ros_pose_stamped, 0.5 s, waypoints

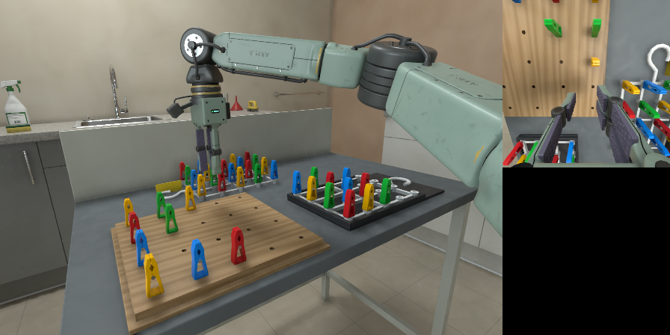R 749 246 125, 0 0 -100, 92 39 0, 34. Camera 146 228 281, 96 -11 -27, -13 -99 -4
pose: {position: {x: 0.7491, y: 0.2460, z: 0.1252}, orientation: {x: -0.553, y: -0.833, z: 0.001, w: 0.000}}
gripper: {position: 0.0344}

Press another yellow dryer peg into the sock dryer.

pose: {position: {x: 0.7438, y: 0.3036, z: 0.1123}, orientation: {x: -0.553, y: -0.833, z: -0.002, w: 0.000}}
